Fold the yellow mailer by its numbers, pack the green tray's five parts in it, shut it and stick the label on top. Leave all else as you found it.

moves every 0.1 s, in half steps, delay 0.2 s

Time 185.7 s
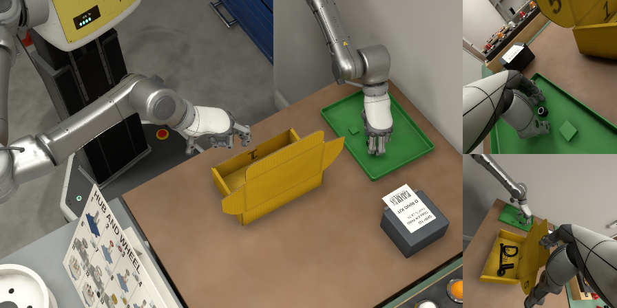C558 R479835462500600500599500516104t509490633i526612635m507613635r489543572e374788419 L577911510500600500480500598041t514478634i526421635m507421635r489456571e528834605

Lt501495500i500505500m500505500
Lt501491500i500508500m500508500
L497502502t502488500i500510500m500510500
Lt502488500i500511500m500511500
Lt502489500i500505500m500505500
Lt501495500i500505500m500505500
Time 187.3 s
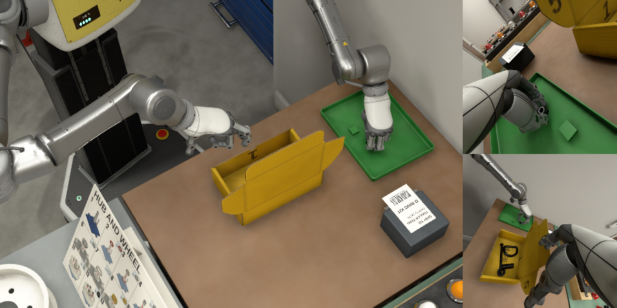C558 R479835462500600500599500516104t509490633i526612635m507613635r489543572e374788419 L577911510500600500480500598012t516464634i525436635m507438634r489456566e528834605

L496464501t501483495i499510497r500499497e511482505
L495434503t500486495i499509497m500505498r500499497e517466518
L486416507500502500500t500489497i499508498m500504499
L462416515500514500500t500488497r500499498
L436428523500528500500t500486496i498509497m500505498
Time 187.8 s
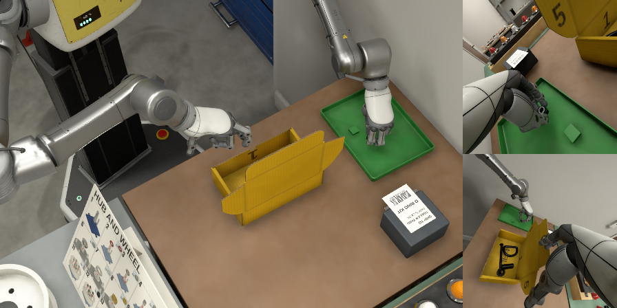C558 R479835462500600500599500516104t509490633i526612635m507613635r489543572e374787419 L576901510500600500481500598012t516464634i526436635m507437635r489454561e531829610

L415446520500536500500t500484495m500506497
L406460507501540502500t500483494i498510496
L397476486501542502500t500483494
L395488468501540502500t500483495
L392498456499540503500t500484495
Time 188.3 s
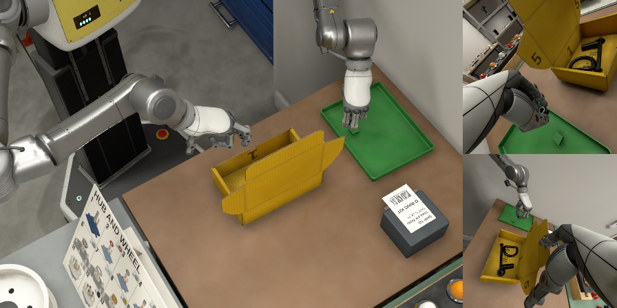C558 R479835462500600500599500516104t509490633i526612635m507613635r489543572e374788419 L556888513501600500511500599011t516464634i526436635m507437635r489454560e532821619

L394500452499540503500t500484495
L392500452501540502500t500483495
L394498452500540500500t500483495
L393498453500540500500t500486495i498508497m499504498
L395498454501540502500t499488496i498507498m499504499
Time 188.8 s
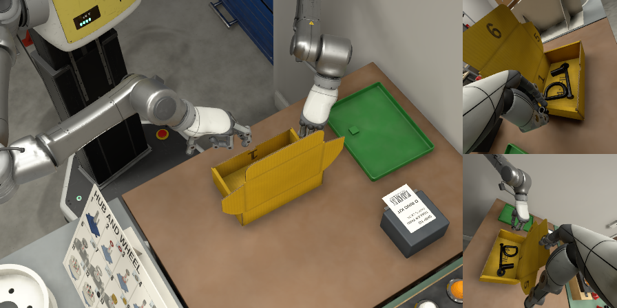C558 R479835462500600500599500516104t509490633i526612635m507613635r489543572e374788419 L530888500501600500544500590011t516464634i526436635m507437635r489454560e533825608

L393500453501540502500t499489497m500503499
L394500452498540501500t499488496m500504498
L395500454498538501500t499489496m500504498
L400498458500536500500t499489497
L435498473500524500500t499489497
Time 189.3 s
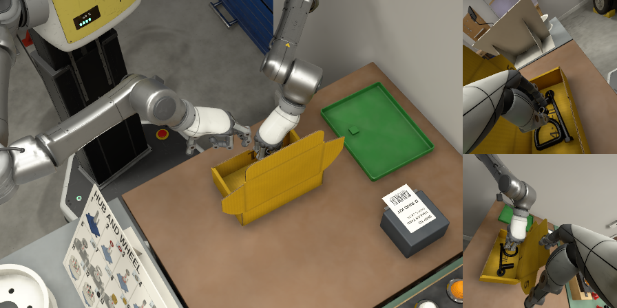C558 R479835461500600500599500516104t509490633i526612635m507613635r489543572e374787419 L504889487500600500573500569012t516464634i526435636m507437635r489454560e531830589

Lt499489497m500503499
Lt499488496i499508497
Lt499488497
Lt498489497
Lt498489497i498507498
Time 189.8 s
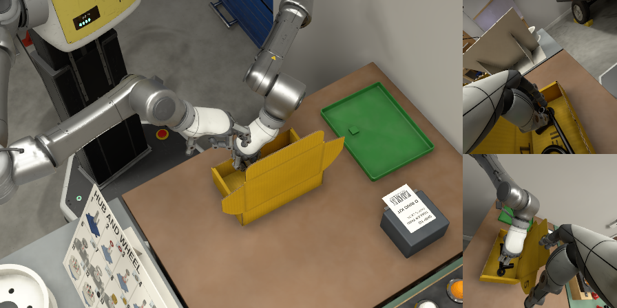C558 R479835462500600500599500516104t509490633i526612635m507613635r489543572e374788419 L496889484500600500579500561012t516465634i526436635m507437635r489454560e530831583

L499498503t498488497
Lt498488497
Lt498489497
Lt498489496i499508497
Lt498489496
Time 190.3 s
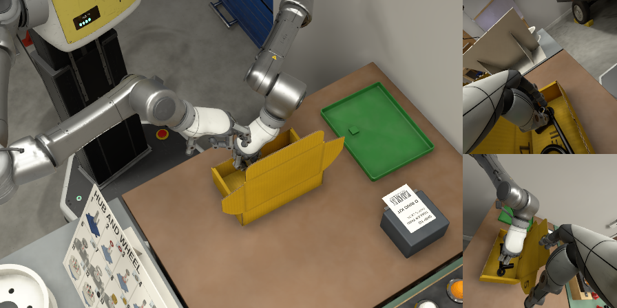C558 R479835461500600500599500516104t509490633i526612635m507613635r489543572e374788419 L496889484500600500579500561012t516464634i526435636m507437635r489454560e530831583

Lt498489496
L497514507t498489497
L492544517t498489497
L488568522t498489497
L488576522t498488497
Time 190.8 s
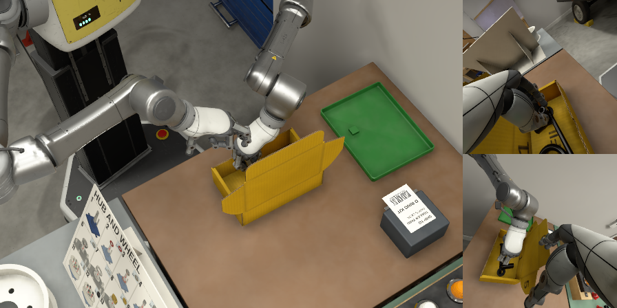C558 R479835461500600500599500516104t509490633i526612635m507613635r489543572e374788419 L495892485500600500579500561012t516465634i526436635m507437635r489454560e529833584

L491568515t498488497
L494558509t498488497
L498546504t498488497
L498532501t498488497
L498518501t499494498i499504499m500502499
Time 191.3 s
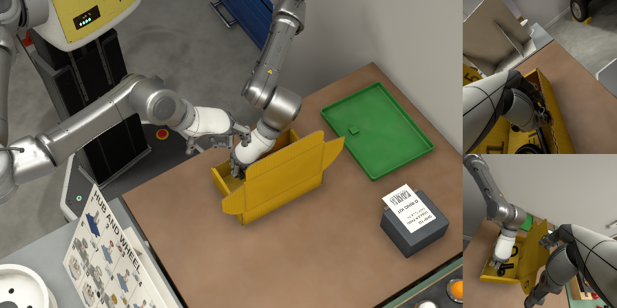C558 R479835461500600500599500516104t509490633i526612635m507613635r489543572e374788419 L494909488500600500579500561012t516465635i526436635m507437635r489454560e524841586

L498506501t500500499i500501500m500501500
Lt500501500i500499500m500499500
Lm500499500
Lt500501500i500499500m500498500
Li500499500
Lt499505500i500495500m500494500r500500501
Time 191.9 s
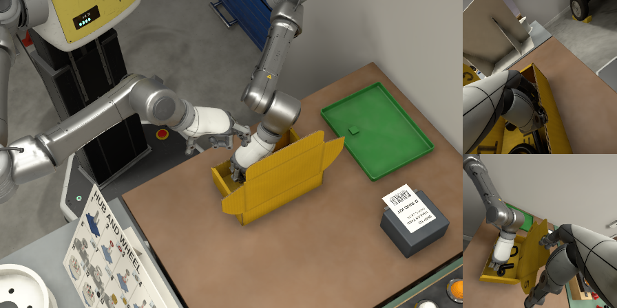C558 R479835461500600500599500516104t509490633i526612635m507613635r489543572e374788419 L494912488500600500579500561015t516466634i526434635m507436635r489454560e523842586

Lt499509500i500491500m500491500r500502505
Lt498510500i499490500r500503507
Lt499508500i499492500r500503507
Lt499505500i499495500m500499500r500501506
Lr500500504
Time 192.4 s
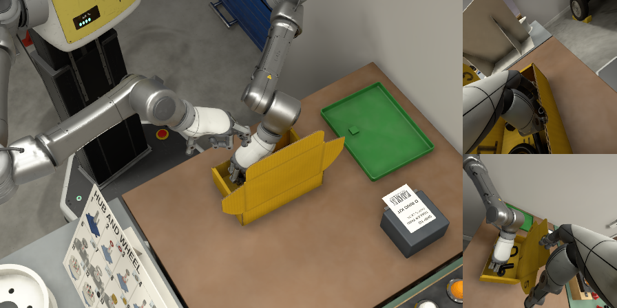C558 R479835461500600500599500516104t509490633i526612635m507613635r489543572e374788419 L494912488500600500579500561031t515474634i526426635m507427635r489456566e523842586

Lt500498500i500501500r500499503
Lt501493499m500502499r500500501
Lt501487498i500505499m500505498r500499497
Lt501482496i499508498m500508497r500500497
Lt501487497r500500497
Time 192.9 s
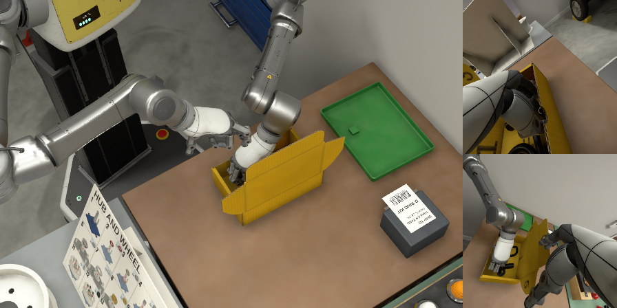C558 R479835461500600500599500516104t509490633i526612635m507613635r489543572e374788419 L494912488500600500579500561030t515472633i525424635m507427635r489457571e523842586

Lt498508502i501498501m500495502r500501503e491512497
Lt498513503m500493503e464546504
Lt498514503i501497502m500493503r500500503e438574507
L498498501t499505501i500499501m500498501e423584503
Le413582495
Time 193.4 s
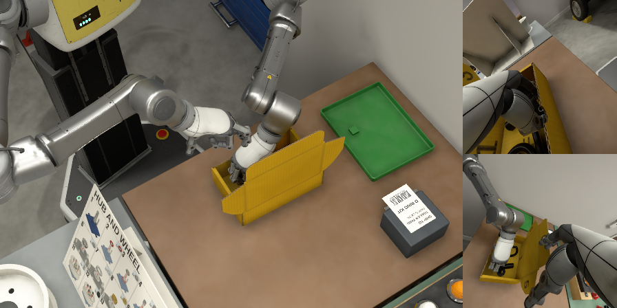C558 R479835461500600500599500516104t509490633i526612635m507613635r489543572e374788419 L494912488500600500579500561027t515470634i526426635m507427635r489457571e517850587

Le407576487
Le404566477
Lt500499500e400560468
Le399550459
Lt500499500e398542450
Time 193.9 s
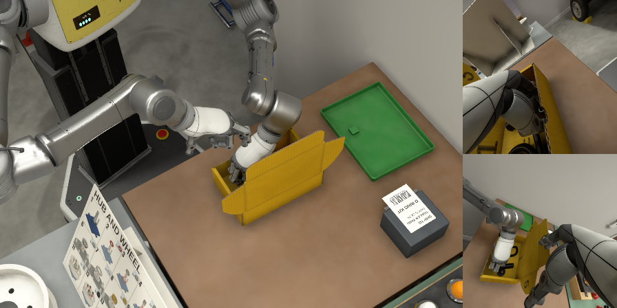C558 R479835461500600500599500516104t509490633i526612635m507613635r489543572e374788419 L494912488500600499579501561032t515474634i526426636m507426636r489457571e494868584

L498500501e398530443
Lt500499500e418518448
hold
hold
Lt500498499
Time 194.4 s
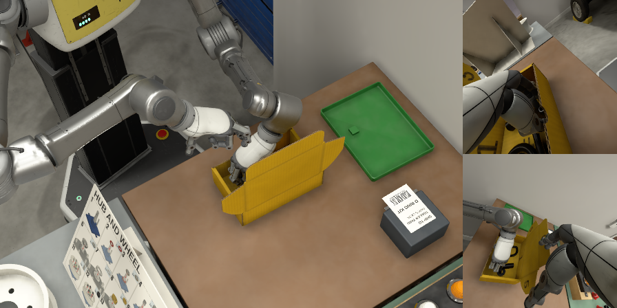C558 R479835461500600500599500516104t509490633i526612635m507613635r489543572e374788419 L494911488500600499579501561031t515473635i526426636m507426636r489457571e473875574

hold
L498498501
R514486510500492500500 L502466499t500502500i500499499m500499499e529492500
R535472520500482500500 L504426495e565480508
R549460528500478500500 L507398488i500499500m500499500e593464503
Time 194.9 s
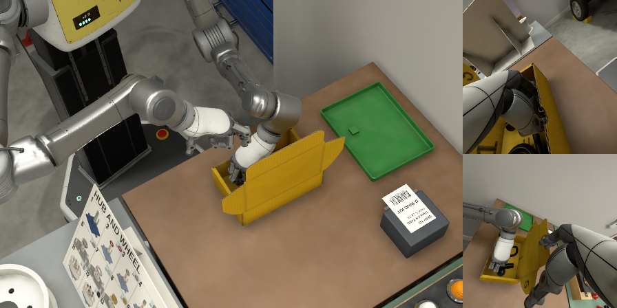C558 R479835461500600500599500517104t509490633i526612635m507613635r489543572e375787419 L493911488500600500579500561030t515472634i526426636m507426636r489457571e474875574

R553460530500476500500 L511396483e585460487
R552460528499476498500 L506396477498500504500e576456477
R548460526501476497500 L497394471497500507500e571452473
R545458525501478497500 L489396469496500508500e566450473
R545460525502478499500 L486408471494498509500e544460469
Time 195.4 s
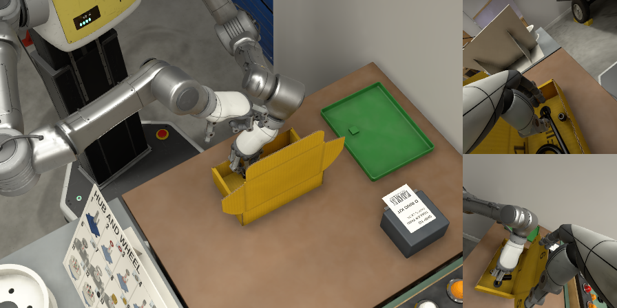C558 R492825468500600500593500537104t509490633i526612635m507613635r489543572e389780422 L495887484500600499579501561033t515473634i526425636m507425635r489457571e494865573

R532472520500484500500 L491440482
hold
hold
R496498501
L496498501
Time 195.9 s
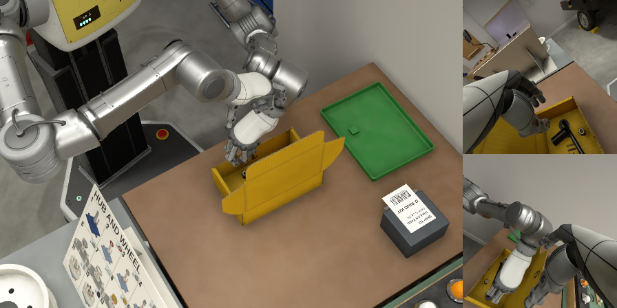C558 R500819472500600501587499549104t509490633i526612635m507613635r489543572e397777425 L494871478495600496579506562033t515473634i526425636m507425635r489457571e500860569

hold
R499498503
R502500503
hold
hold
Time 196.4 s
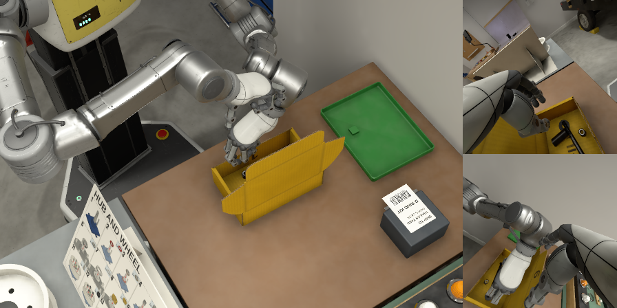C558 R500819472501600501588499548104t509490633i526612635m507613635r489543572e397777425 L493871478495600496579506561033t515473634i526425636m507425635r489457571e500860569

hold
R497494502 L499496503
R497482502e503488501 L499484503e502484496
R497466502e503472501 L498466501e502466496
R497452502e503458501 L498452501e501452494
R497452502e503456501 L497450502e499452496
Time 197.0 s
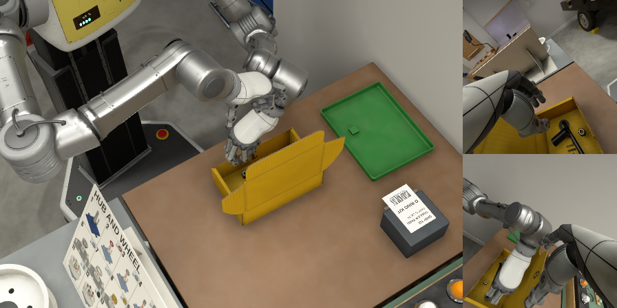C558 R500817472501600501588499548104t509490633i526612635m507613635r489543572e397774425 L494869478495600496579506562033t515473634i526425636m507425635r489457571e500857569

R498460501e503462501 L497458502e499456498
R498476501e503478501 L498476501e501470497
hold
hold
hold
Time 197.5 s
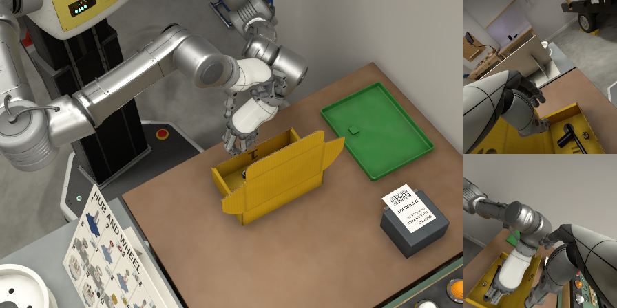C558 R500808472501600501588499548104t509490633i526612635m507613635r489543572e397766425 L493860478495600496579506561033t515473634i526425636m507425635r489457571e500849569

hold
hold
B500505495
B499518484
B498534469
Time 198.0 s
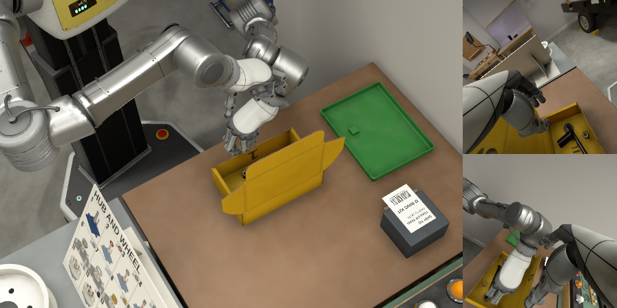C558 R500808472501600501588499548104t509490633i526612635m507613635r489543572e397766425 L493860478495600496579506561033t515473634i526425636m507425635r489457571e500849569

B498547457
B498553452
B498551455
B498541463
B499525477
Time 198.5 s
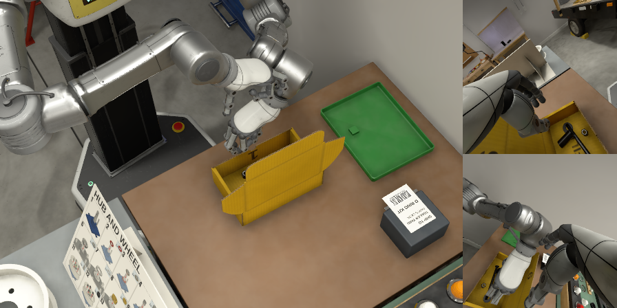C558 R501808473501600500593499537104t509490633i526612635m507613635r489543572e393766441 L496860480495600497586506551033t515473634i526425636m507425635r489457571e515849569

hold
hold
hold
hold
hold
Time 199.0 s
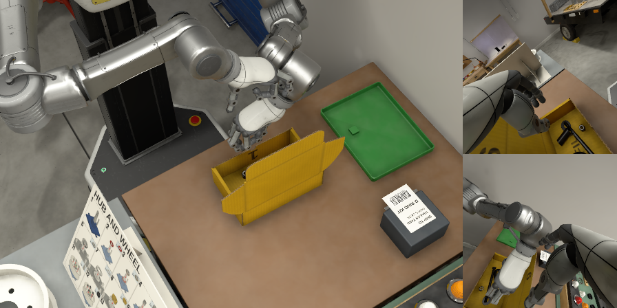C558 R501808472501600501595499531104t509490633i526612635m507613635r489543572e391766445 L496860479495600497589506546033t515473634i526425636m507425635r489457571e519849567

hold
hold
hold
hold
hold
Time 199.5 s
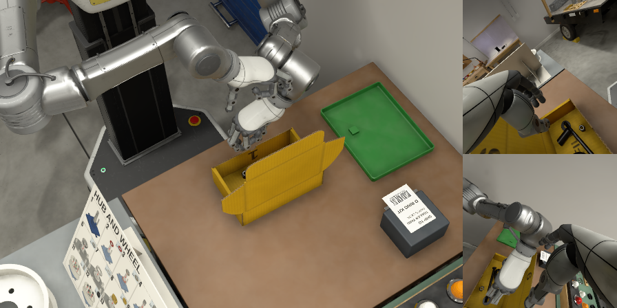C558 R502808473501600500595499531104t509490633i526612635m507613635r489543572e392766445 L497860480494600497588506546033t515473634i526425636m507425635r489457571e519849568

R487524490494488494500t500503500i500499500m500498500 L528496506493508498500t500502500i500498500m500499500
R476552478489476491500t501507500i500495500m500494500 L559494510487518495500t499505500i500495500m500495500
R470568468486468488500t501509500i500493500m500491500 L575492509483522494500t499508500i500492500m500492500
R470566468486468488500t502510500i500493499m500490500 L573492507483522494500
R468566467486468488500t502510500m500490500 L573492510483522494500
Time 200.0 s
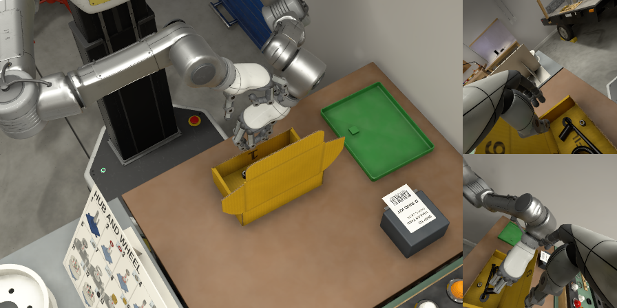C558 R499815469505600496591497542096t510495633i526606637m507609635r489543572e387772444 L504860481496600492592507538039t514477634i526421636m507422635r489457571e525846570

R467564468485470490500t502510500i500494499m500490500 L573492510483522494500
R467564468485470490500t502511501i500493500m500489501 L572492511483522494500
R468566470486468488500t502511501i500490500m500489500 L573492510483522494500e549462517
R468566470486468488500t501504500i500490500m500490500 L573494510483522494500e551458515
R470566468486468488500t500503500i500490500m500495500 L575494509483522494500
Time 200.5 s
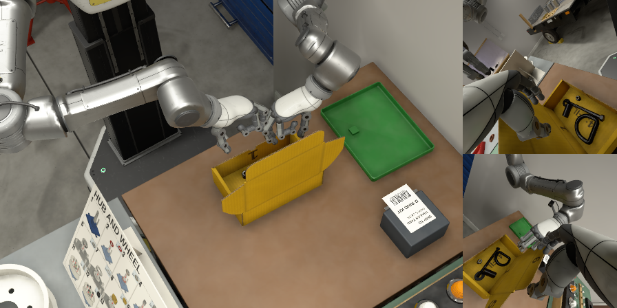C558 R492832460518597487575495566066t512511634i526595635m507592636r489543572e377784444 L523858483498597477598506519049t513481634i526416636m507417636r489457571e535840575

R468566467485468490500t500502500i500495500m500497500 L573492510483522494500
R468566467485468490500t500499500i500499500m500499500 L573492510483522494500
R467566468485470490500t500508499i500497500m500495499r500500498e486536508 L573492510483522494500
R470560468487472490500t500501500i500499500m500499500r500500499e490532507 L566494508485520495500e527464496
R481538480492482494500t500503500i500498500m500499500 L542494507490514496500e521472496
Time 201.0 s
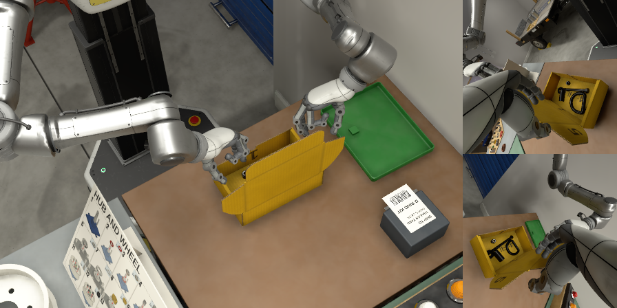C558 R485849451533593482553498585053t513516634i526585635m507584635r489543572e371794446 L543857484497593463600502498049t513481634i526416636m507417636r489457571e544832578

R492514494t500498500i500501500m500502500r500500501 Le509486495
Rt500499500i500501500 L500498503
R497496503500500500500i500501500m500501500
Ri500499500
Ri500499500 L497498500
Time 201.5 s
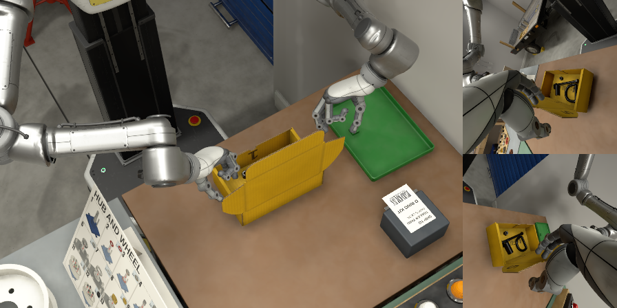C558 R482856447538591482544500590050t513518634i526584635m507583635r489543571e369796446 L550856485496591458599500490049t513482634i526416636m507417636r489457571e547828579

hold
hold
R506520506 L490518498500498500500
R513540510500502500500 L482540495500496500500
R517552514 L476552492
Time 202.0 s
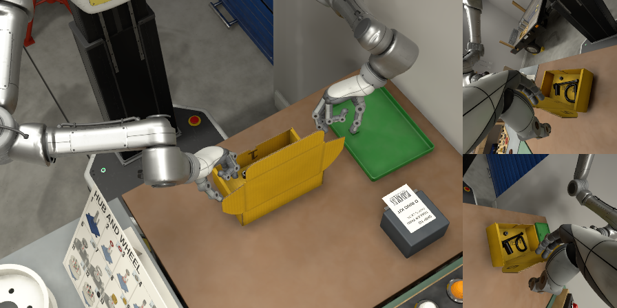C558 R482856447538591482544500590050t513518634i526583635m507584635r489543571e370797446 L550856485496591458599500490049t513482634i526416636m507417635r489457571e546829579

R518550513499504499500 L478550491500496500500
R518552513 L478552491
R515548513499506499500 L480548494500494500500
R512530513499518501500 L480528497499482499500
R508510511499532501500 L480508500499468499500
